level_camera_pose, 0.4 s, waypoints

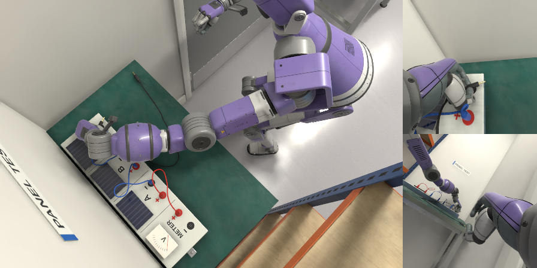R -22 1071 720, -56 57 -60, -39 -82 -42, 11, tips 18 29 106, 18 66 108, 6 44 74, -10 40 66. L -368 1088 353, 12 95 30, 93 0 -37, 0, tips 18 -35 106, 19 -56 107, 7 -44 64, -10 -42 56. Base. Camera 1123, -1 96 29, 100 1 0
R495768430444557440461418458011t500500500i500500500m500500500r500500500 L408772338512595530593500463000t500500500i500500500m500500500r500500500 B500500500

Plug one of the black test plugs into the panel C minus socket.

R495768430444557440461418458012t501500501 L408769338512595530593500464000t502483490i503517489m500499498r500499501
